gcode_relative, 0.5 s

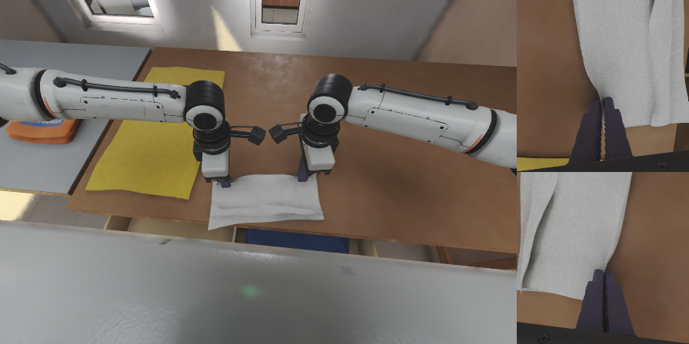R 429 -82 159, 0 0 -100, 99 17 0, 2. L 393 117 159, 0 0 -100, -99 -17 0, 6. Base. Head 6 60. Camera 135 6 671, 50 5 -87, 10 -100 0

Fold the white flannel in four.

T1 G91 G1 X0.5 Y0.2 Z1.9 A0.0 B0.0 C0.0 S4.8
T2 G91 G1 X0.3 Y-0.7 Z3.0 A0.0 B0.0 C0.0 S0.8
